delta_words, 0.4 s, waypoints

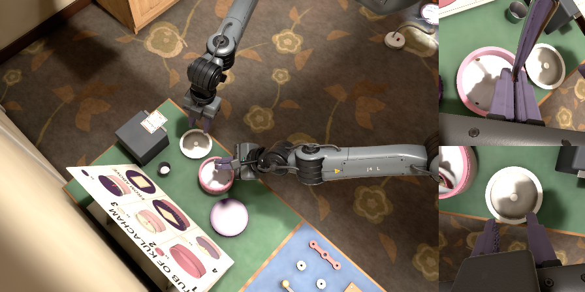R -40 1003 504, -9 98 -19, -91 0 41, 36. L 22 1012 382, -70 69 17, -1 -25 97, 6. Base. Camera 1109, 2 92 40, 100 -2 0

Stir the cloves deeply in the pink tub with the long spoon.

R away 1 L left 20 near 11 tipnear 22 ccw 1 tipleft 4 close 5 B500500500
